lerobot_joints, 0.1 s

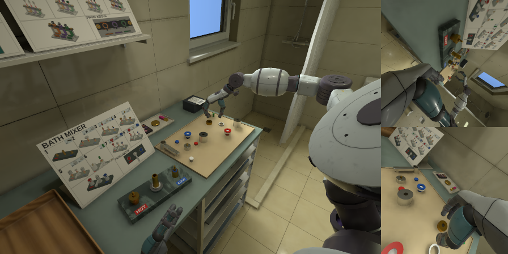R joints 142 68 -110 84 109 -50 -20, 828 -480 890, 0 1 -100, 86 51 0, 51, tips 22 22 153, 34 93 155, 9 94 154. L joints 26 28 21 137 108 -71 114, 503 178 972, 7 -85 52, -44 44 78, 119, tips 21 14 152, 30 -130 154, 6 -130 154. Torso joints 287. Base. Camera 236 388 1504, 56 -61 -56, -75 -67 -1
{"right_j1.pos": 142.2, "right_j2.pos": 67.5, "right_j3.pos": -110.4, "right_j4.pos": 84.4, "right_j5.pos": 108.9, "right_j6.pos": -50.2, "right_j7.pos": -19.7, "right_grip.pos": 43, "right_thumb_x.pos": 21.7, "right_thumb_y.pos": 22.0, "right_thumb_z.pos": 153.0, "right_index_x.pos": 34.1, "right_index_y.pos": 92.8, "right_index_z.pos": 154.7, "right_middle_x.pos": 8.7, "right_middle_y.pos": 94.0, "right_middle_z.pos": 154.3, "left_j1.pos": 26.3, "left_j2.pos": 27.7, "left_j3.pos": 21.0, "left_j4.pos": 136.8, "left_j5.pos": 108.3, "left_j6.pos": -70.8, "left_j7.pos": 114.2, "left_grip.pos": 100, "left_thumb_x.pos": 21.4, "left_thumb_y.pos": 13.6, "left_thumb_z.pos": 151.9, "left_index_x.pos": 29.9, "left_index_y.pos": -129.6, "left_index_z.pos": 153.6, "left_middle_x.pos": 5.8, "left_middle_y.pos": -130.1, "left_middle_z.pos": 154.5, "t1.pos": 287.1, "forward.pos": 0.0, "left.pos": 0.0, "turn_left.pos": 0.0}

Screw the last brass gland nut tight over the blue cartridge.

{"right_j1.pos": 141.3, "right_j2.pos": 67.5, "right_j3.pos": -109.4, "right_j4.pos": 81.9, "right_j5.pos": 110.8, "right_j6.pos": -51.3, "right_j7.pos": -24.1, "right_grip.pos": 43, "right_thumb_x.pos": 21.8, "right_thumb_y.pos": 22.0, "right_thumb_z.pos": 153.1, "right_index_x.pos": 33.9, "right_index_y.pos": 92.4, "right_index_z.pos": 154.7, "right_middle_x.pos": 8.7, "right_middle_y.pos": 94.3, "right_middle_z.pos": 154.4, "left_j1.pos": 26.3, "left_j2.pos": 27.8, "left_j3.pos": 21.1, "left_j4.pos": 136.9, "left_j5.pos": 108.4, "left_j6.pos": -70.8, "left_j7.pos": 114.2, "left_grip.pos": 100, "left_thumb_x.pos": 21.4, "left_thumb_y.pos": 13.5, "left_thumb_z.pos": 151.9, "left_index_x.pos": 29.9, "left_index_y.pos": -129.6, "left_index_z.pos": 153.6, "left_middle_x.pos": 5.7, "left_middle_y.pos": -130.1, "left_middle_z.pos": 154.5, "t1.pos": 286.8, "forward.pos": 0.0, "left.pos": -0.1, "turn_left.pos": 0.0}
